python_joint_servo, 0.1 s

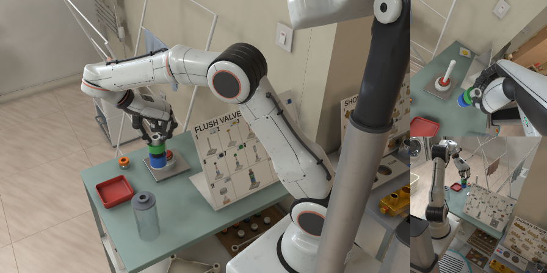R joints -20 31 81 -65 109 96, 626 73 258, 1 0 -100, -25 -97 0, 22, tips 21 45 176, 34 89 178, 8 87 177, -14 61 79, -31 60 72. Torso joints 587. Base. Camera -233 575 1035, 60 -50 -62, -65 -76 -3
arm.servo_j([-0.345, 0.542, 1.421, -1.139, 1.909, 1.670])
arm.gripper.move(0.022)
arm.move_thumb(0.021, 0.045, 0.176)
arm.move_index(0.034, 0.089, 0.178)
arm.move_middle(0.008, 0.087, 0.177)
arm.move_ring(-0.014, 0.061, 0.079)
arm.move_little(-0.031, 0.060, 0.072)
torso.move(0.587)
base.move(0.000, 0.000, 0.000)

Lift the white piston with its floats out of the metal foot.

arm.servo_j([-0.382, 0.558, 1.513, -1.070, 1.810, 1.801])
arm.gripper.move(0.007)
arm.move_thumb(0.024, 0.069, 0.168)
arm.move_index(0.031, 0.074, 0.173)
arm.move_middle(0.008, 0.077, 0.173)
arm.move_ring(-0.015, 0.061, 0.079)
arm.move_little(-0.031, 0.059, 0.072)
